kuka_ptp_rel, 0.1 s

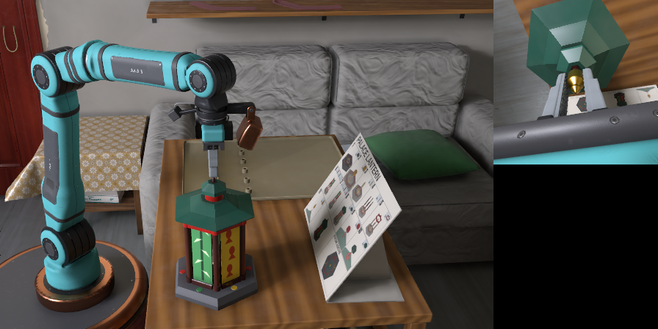R joints 25 4 80 0 96 -42, 634 -266 321, 0 0 -100, -29 96 0, 21. Base. Camera 944 -1379 931, -18 87 -46, 98 21 0

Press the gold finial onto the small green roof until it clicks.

PTP_REL {A1 -0.02, A2 -0.12, A3 0.70, A4 0.00, A5 -0.57, A6 0.02}
GRIP(0.1)
